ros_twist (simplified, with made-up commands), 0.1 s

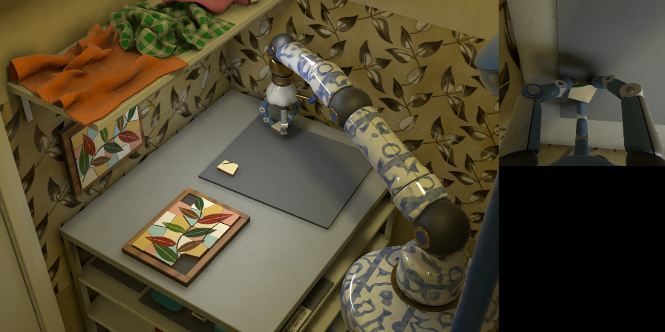R 625 -323 29, 0 0 -100, 37 93 0, 37, tips 0 -24 146, 24 12 146, -25 14 146. Base. Camera -162 1028 1206, 42 -63 -65, -84 -55 -1

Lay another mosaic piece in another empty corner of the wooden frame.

twist: {linear: {x: 0.000, y: 0.020, z: 0.050}, angular: {x: 0.00, y: 0.00, z: 0.00}}
gripper: {position: 0.022}
thumb: {thumb_x: 0.000, thumb_y: -0.011, thumb_z: 0.003}
index: {index_x: 0.009, index_y: 0.016, index_z: 0.003}
middle: {middle_x: -0.011, middle_y: 0.001, middle_z: 0.000}
cmd_vel: {linear: {x: 0.000, y: 0.000}, angular: {z: 0.00}}
